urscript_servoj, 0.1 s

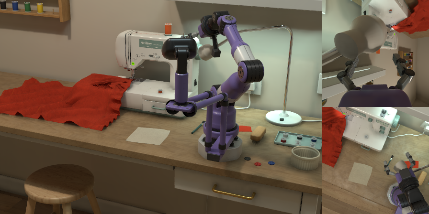R joints 51 -59 128 -2 54 -4, 140 -163 346, 54 -64 -55, 73 68 -7, 82. Camera -388 1473 777, 35 -86 -37, -92 -38 0
servoj([0.8915, -1.0257, 2.2350, -0.0356, 0.9395, -0.0694])
rq_move(0)

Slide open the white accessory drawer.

servoj([0.7186, -0.9347, 2.1877, 0.0101, 0.9559, -0.0709])
